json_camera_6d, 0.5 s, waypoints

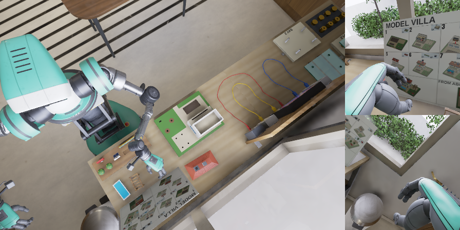R -657 455 897, 9 41 91, 56 73 -39, 32, tips 15 23 124, 23 70 125, 7 71 125, -10 40 66, -22 39 59. L -92 321 1076, -4 68 74, -94 -29 21, 38, tips 15 -20 124, 23 -73 125, 6 -73 125, -10 -40 66, -21 -39 60. Base. Camera 1261, 1 -26 -97
{"right": {"position": [-0.657, 0.455, 0.897], "rotation": [0.821, -0.547, 0.163, 0.563, 0.730, -0.386], "gripper": 0.032, "thumb": [0.015, 0.023, 0.124], "index": [0.023, 0.070, 0.125], "middle": [0.007, 0.071, 0.125], "ring": [-0.010, 0.040, 0.066], "little": [-0.022, 0.039, 0.059]}, "left": {"position": [-0.092, 0.321, 1.076], "rotation": [-0.350, 0.680, -0.644, -0.936, -0.285, 0.208], "gripper": 0.038, "thumb": [0.015, -0.020, 0.124], "index": [0.023, -0.073, 0.125], "middle": [0.006, -0.073, 0.125], "ring": [-0.010, -0.040, 0.066], "little": [-0.021, -0.039, 0.060]}, "base": [0.000, 0.000, 0.000]}

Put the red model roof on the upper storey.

{"right": {"position": [-0.657, 0.455, 0.897], "rotation": [0.821, -0.547, 0.164, 0.563, 0.730, -0.386], "gripper": 0.032, "thumb": [0.015, 0.023, 0.124], "index": [0.023, 0.070, 0.125], "middle": [0.007, 0.070, 0.125], "ring": [-0.010, 0.040, 0.066], "little": [-0.022, 0.039, 0.059]}, "left": {"position": [0.075, 0.283, 1.116], "rotation": [0.112, 0.587, -0.802, -0.970, 0.239, 0.040], "gripper": 0.036, "thumb": [0.015, -0.021, 0.124], "index": [0.023, -0.072, 0.125], "middle": [0.006, -0.072, 0.125], "ring": [-0.009, -0.040, 0.066], "little": [-0.021, -0.039, 0.059]}, "base": [0.000, 0.000, 0.000]}
